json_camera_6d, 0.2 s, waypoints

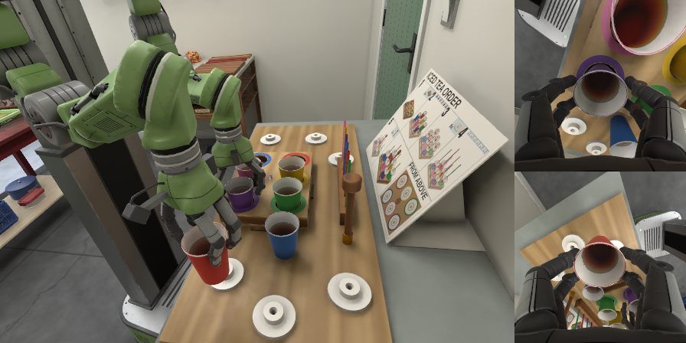R -82 112 454, 13 83 55, -80 -24 55, 54, tips 18 -35 146, 18 35 146, -18 32 146, -18 -33 146. L -43 47 712, 12 82 56, 96 -24 14, 69, tips 19 43 147, 18 -43 147, -18 -41 147, -18 41 147. Base. Camera 524, -12 -82 -55
{"right": {"position": [-0.082, 0.112, 0.454], "rotation": [-0.585, 0.512, -0.629, -0.801, -0.239, 0.549], "gripper": 0.054, "thumb": [0.018, -0.035, 0.146], "index": [0.018, 0.035, 0.146], "middle": [-0.018, 0.032, 0.146], "ring": [-0.018, -0.033, 0.146]}, "left": {"position": [-0.043, 0.047, 0.712], "rotation": [-0.245, -0.518, 0.820, 0.962, -0.237, 0.137], "gripper": 0.069, "thumb": [0.019, 0.043, 0.147], "index": [0.018, -0.043, 0.147], "middle": [-0.018, -0.041, 0.147], "ring": [-0.018, 0.041, 0.147]}, "base": [0.000, 0.000, 0.000]}

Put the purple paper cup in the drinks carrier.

{"right": {"position": [-0.069, 0.072, 0.472], "rotation": [-0.584, 0.512, -0.630, -0.802, -0.245, 0.545], "gripper": 0.040, "thumb": [0.019, -0.025, 0.145], "index": [0.019, 0.020, 0.143], "middle": [-0.017, 0.018, 0.143], "ring": [-0.017, -0.018, 0.143]}, "left": {"position": [-0.044, 0.040, 0.707], "rotation": [-0.245, -0.517, 0.820, 0.962, -0.237, 0.137], "gripper": 0.073, "thumb": [0.018, 0.045, 0.147], "index": [0.018, -0.044, 0.147], "middle": [-0.018, -0.044, 0.147], "ring": [-0.018, 0.044, 0.147]}, "base": [0.000, 0.000, 0.000]}
